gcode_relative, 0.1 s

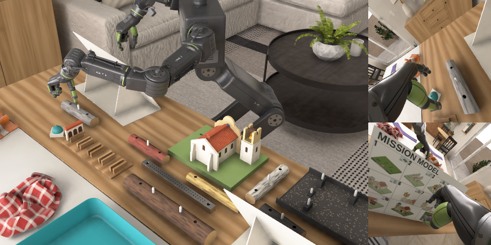R 365 59 980, 1 0 -100, 94 34 1, 22, tips 15 21 124, 15 73 125, 6 43 74, -10 40 66, -21 39 60. L 614 312 898, 0 -1 -100, -79 61 0, 84, tips 15 3 124, 23 -96 125, 7 -96 125, -10 -40 66, -21 -39 60. Base. Camera 314 1806 1789, -9 -82 -57, -99 11 0

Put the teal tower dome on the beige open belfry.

T2 G91 G1 X5.1 Y5.5 Z-6.4 A0.0 B0.3 C4.0 S83.8
